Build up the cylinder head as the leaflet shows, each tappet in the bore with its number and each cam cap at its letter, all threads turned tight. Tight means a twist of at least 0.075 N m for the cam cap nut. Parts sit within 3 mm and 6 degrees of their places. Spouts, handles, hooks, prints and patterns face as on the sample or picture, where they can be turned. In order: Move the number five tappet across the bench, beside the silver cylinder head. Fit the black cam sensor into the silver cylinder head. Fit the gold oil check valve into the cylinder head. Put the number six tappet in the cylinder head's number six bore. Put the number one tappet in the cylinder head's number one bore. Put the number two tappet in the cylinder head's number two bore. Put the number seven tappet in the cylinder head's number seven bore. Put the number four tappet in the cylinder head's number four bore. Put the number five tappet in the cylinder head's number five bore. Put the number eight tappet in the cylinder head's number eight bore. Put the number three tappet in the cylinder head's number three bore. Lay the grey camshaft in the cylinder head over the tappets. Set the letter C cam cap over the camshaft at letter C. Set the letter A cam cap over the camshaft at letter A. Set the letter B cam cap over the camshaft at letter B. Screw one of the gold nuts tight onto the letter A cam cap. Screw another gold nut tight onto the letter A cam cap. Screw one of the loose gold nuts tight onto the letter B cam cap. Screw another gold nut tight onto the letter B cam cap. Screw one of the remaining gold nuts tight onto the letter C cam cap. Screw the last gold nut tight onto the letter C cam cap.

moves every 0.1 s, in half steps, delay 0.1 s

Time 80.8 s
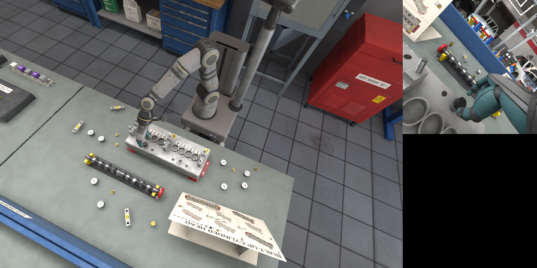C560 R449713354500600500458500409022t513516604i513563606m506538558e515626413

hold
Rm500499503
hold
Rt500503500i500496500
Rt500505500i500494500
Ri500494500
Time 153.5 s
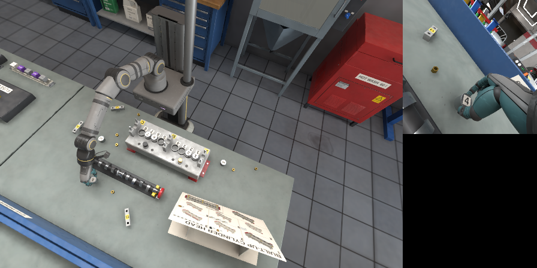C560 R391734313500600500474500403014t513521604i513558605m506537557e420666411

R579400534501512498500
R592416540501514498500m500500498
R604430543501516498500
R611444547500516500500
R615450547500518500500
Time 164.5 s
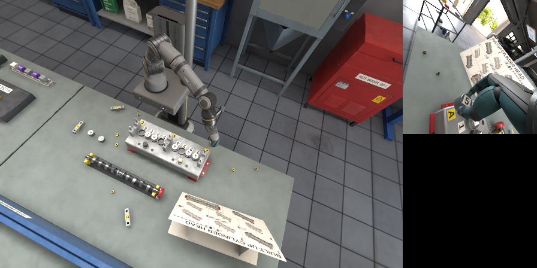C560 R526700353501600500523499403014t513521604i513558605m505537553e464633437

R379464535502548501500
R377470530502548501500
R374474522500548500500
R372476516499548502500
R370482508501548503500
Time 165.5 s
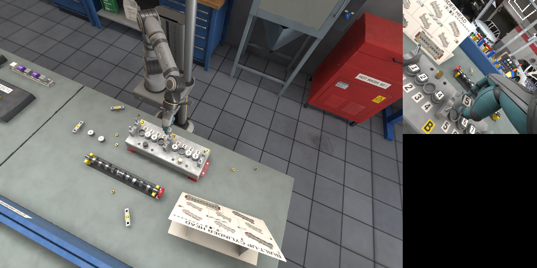C560 R474696361500600500456500410014t512521604i513558605m505538553e454626454

R459596498502514501500
R479576499500508500500
R492546498
hold
hold
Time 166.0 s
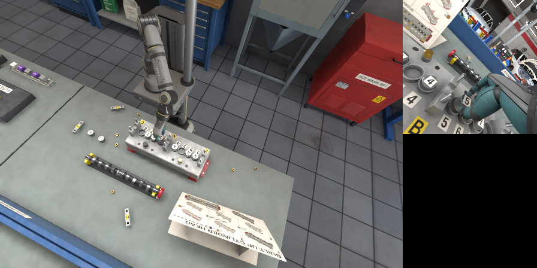C560 R468712360500600500448500415014t512521604i513558605m505538553e455627449

hold
hold
R498500499500502500500
R498504499500504500500
R498510499500506500500
R498512499
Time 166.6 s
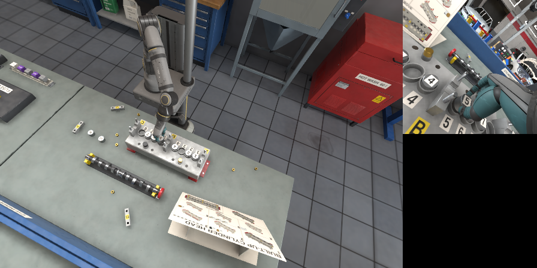C560 R468714360500600500446500416014t512521604i513558605m505538553e455627447

R498512499
R498512499
R497512501
R497512501
R497512501
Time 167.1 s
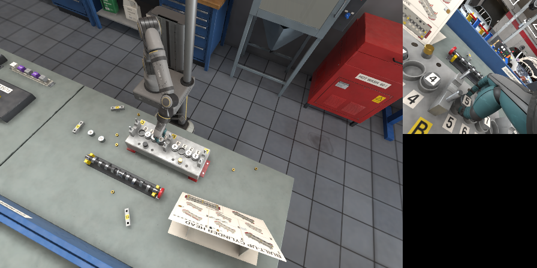C560 R468717360500600500446500416014t512521604i513558605m505538553e456628446

R498512499
R498510499
hold
hold
hold
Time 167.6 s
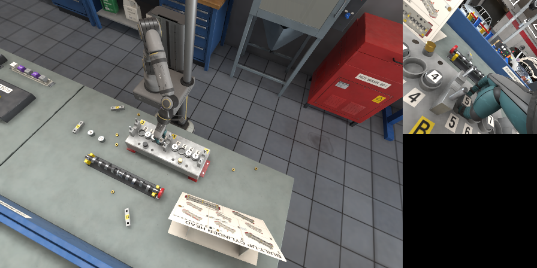C560 R468719360500600500446500416014t512521604i513558605m505538553e456628445

Rt501508498i501491498
Rt500503500i500497500
Rt500499500i500501500
R496496500t500499500i500501500
R489476499500498500500t500498500i500502500
R477452498500496500500t500498500i500502500
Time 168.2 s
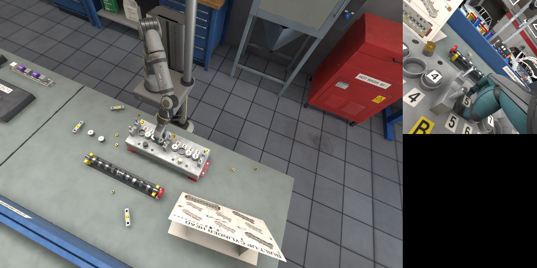C560 R467718360500600500446500416018t512519604i512560606m505538553e456628445

R447432495500488500500t500494500i500506500m500500502
R417426493500480500500m500499505
R389428491500474500500t501496500m500498506
R377434492500472500500m500499506
R370440493499470502500m500500505
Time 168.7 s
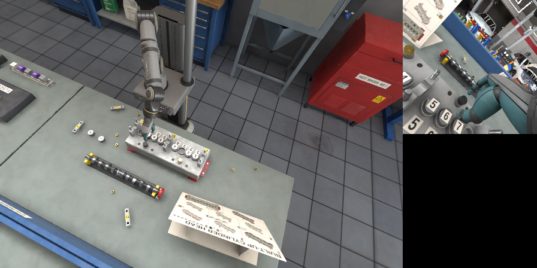C560 R450703359501600500458500409025t512513604i512566606m505536558e451626455

R367450496499468502500
R363472503501468503500
R362498509500468500500m500500501
R366528515500468500500
R372548521500468500500
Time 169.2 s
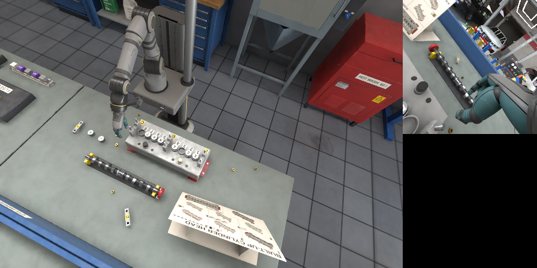C560 R421699360501600500480500402026t513513604i512566606m505536562e448626455

R377562525499468502500
R381568531499468502500
R382570537499468502500
R384570542499470502500
R388570548499470502500
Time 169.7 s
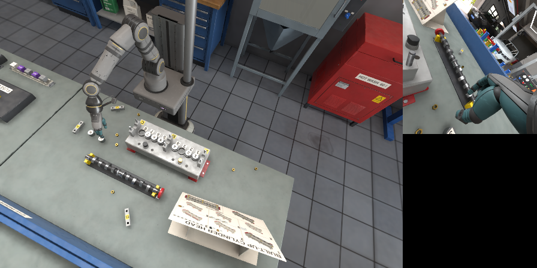C560 R395713367500600500503500400026t513513604i512566606m505536562e439630443

R389570551500472500500
R395574552500472500500
R403574549500474500500
R423566540499478502500
R443550530499484502500
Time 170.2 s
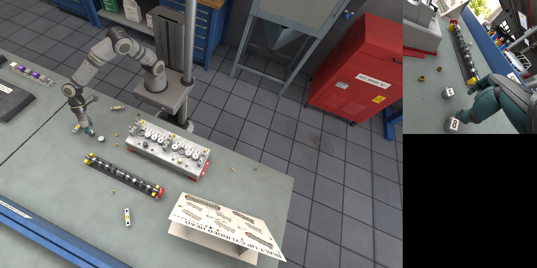C560 R374729377500600500522500403026t513513604i512566606m505536562e422640434

R467530517
hold
hold
hold
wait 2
R502500501
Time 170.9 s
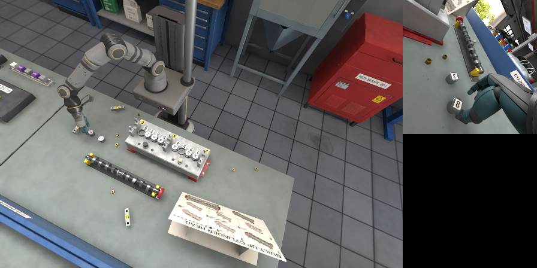C560 R369733379500600500526500403026t513513604i512566606m505536562e418642433

hold
hold
hold
R500516500
R500532500
R500544500
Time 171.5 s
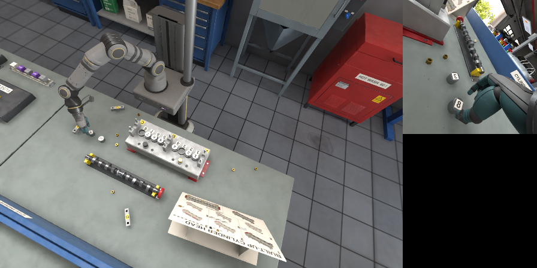C560 R370735379500600500526500403026t513513604i512566606m505536562e417643433

R498540499
R500526500
R498512499
hold
hold
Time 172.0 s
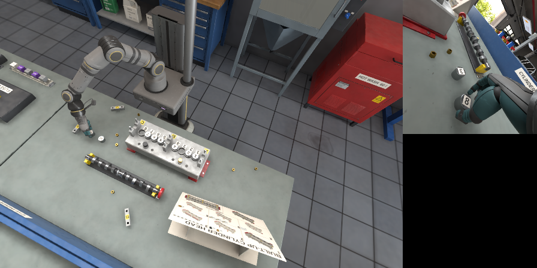C560 R370740379500600500526500403026t513513604i512566606m505536562e415646432

hold
Rt500505500i500494500
hold
Rt500505500i500494500
Rt500504500i500493500
Rt500504500i500493500
Rt500504500i501493500
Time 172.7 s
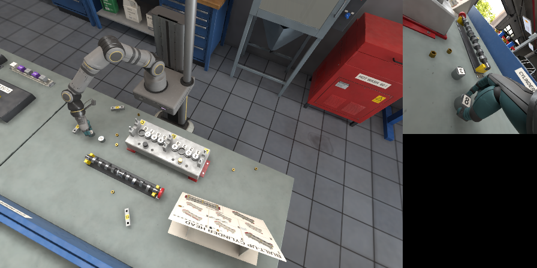C560 R370740379500600500526500403017t513518605i512558606m505536562e415646432

Rt500503500i501496499
Rt500507498i501492497m500500499
Rt501512497i502489496m500500497
R500496500
R504476497t501513497i501489497m500500497
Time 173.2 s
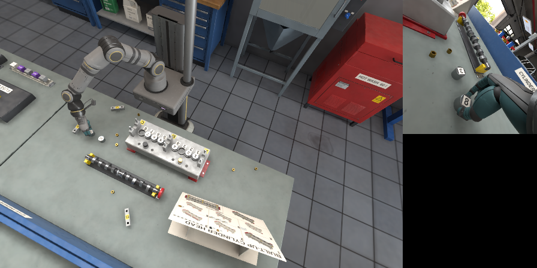C560 R370740379500600500526500403015t513519604i513556605m505536560e415646432

R511454492m500500497
R529430476500502500500t501511497
R550418460t501511498m500500497
R571414445501506498500
R582416440501508498500
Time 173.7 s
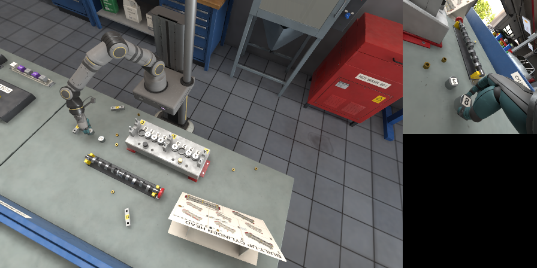C560 R375729375500600500525500403015t513519604i512556605m505536556e423639434

R589420441500512500500t501512497m500500498
R594424443500514500500
R599428452498520499500
R603428461498526499500
R605428475498534499500t501511498m500501499
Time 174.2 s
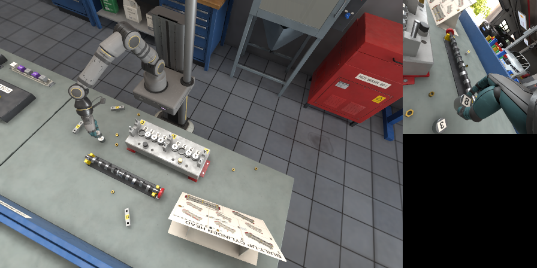C560 R393713364500600500516500401015t513519604i512556605m505536554e435632439

R606428487500538500500
R602430500501542498500
R597434511501544498500
R588440520501546498500
R581448526500548500500
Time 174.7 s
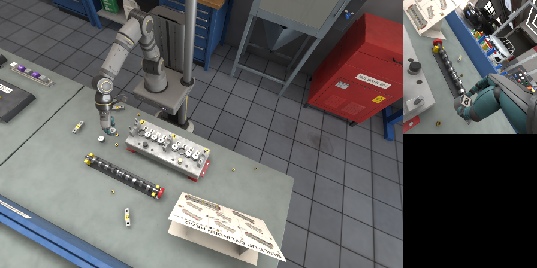C560 R416698361500600500489500401015t513519604i512556605m505537553e447626455

R577464528500548500500
R574482531498548499500
R568518533498546499500
R564550533500544500500
R555584529500538500500
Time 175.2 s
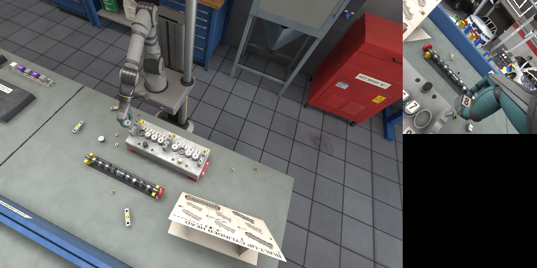C560 R433692368500600500455500410015t513519604i512556605m505537553e451625468

R542598523501530498500
R524594514501518498500
R513572506501510498500
R504544502
hold
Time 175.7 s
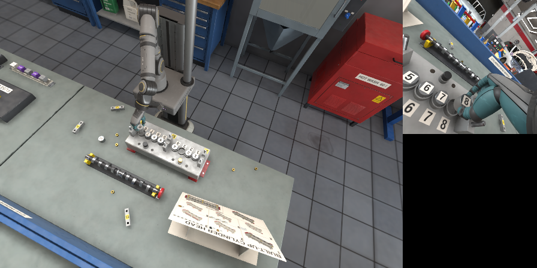C560 R442711372500600500438500421015t513519604i512556605m505537553e453625463

hold
hold
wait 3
R496498500
hold
hold
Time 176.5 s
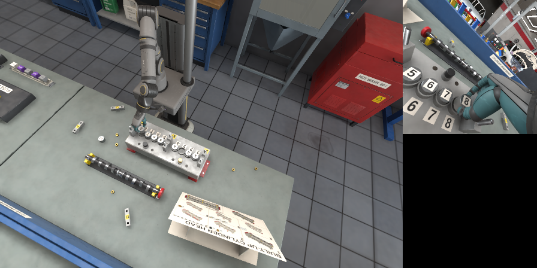C560 R442713372500600500438500422015t513519604i512556605m505537553e453625461

R496500498
hold
hold
hold
R498504499500498500500
R496508498500496500500
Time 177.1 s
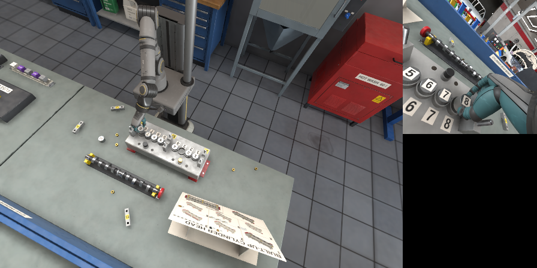C560 R442713372500600500438500422015t513519604i512556605m505537553e453625461

R496512498
R496512498
R498512499
R498512499t500512497
R498512499
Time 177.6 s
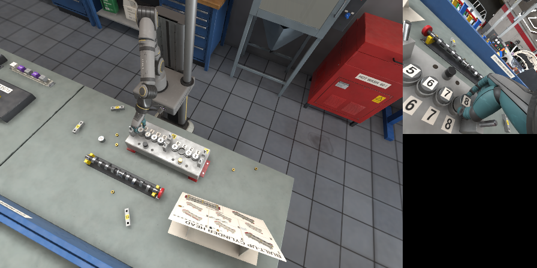C560 R441716372500600500439500421015t513519604i512556605m505537553e452625459

R498512499
R498512499
R498512499
R498510499
hold
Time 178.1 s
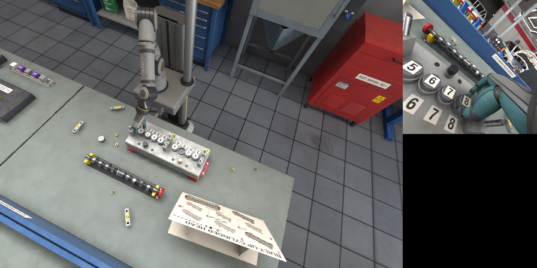C560 R441719372500600500439500421015t513519604i512556605m505537553e452625457

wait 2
Rt500510498i501491498
Rt500504499i501496499
Rt500499500i500501500
R497494501i500501500
R497474501t500498500i500501500
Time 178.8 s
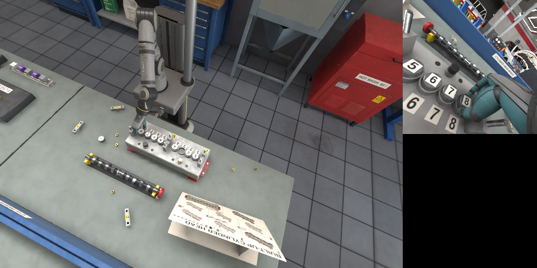C560 R441719372500600500439500421017t513518604i512558605m505537553e452625457

R496446500t500498500i500502500
R485414495500506500500t500496500i500505500
R468394489500514500500t500495500i500507500m500499504
R444394482500526500500t500497500m500499506
R422410478500536500500m500499507
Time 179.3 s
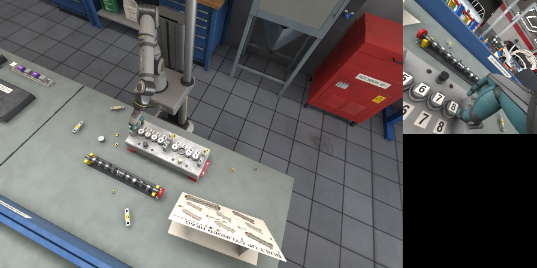C560 R438704371500600500435500424024t512514604i512563605m505537555e453625464

R408446475500544500500m500500505
R399484476500546500500m500500504
R398526482500548500500
R395556487500548500500
R398578495499548502500
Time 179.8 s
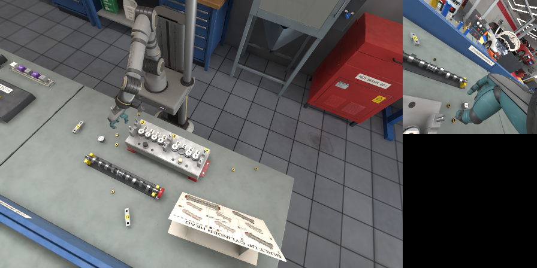C560 R418698366501600500414501448025t512513604i512565605m505536562e449626454

R400590501499546502500
R403598509499544502500
R404602514500544500500
R410602517500542500500
R418598518500538500500
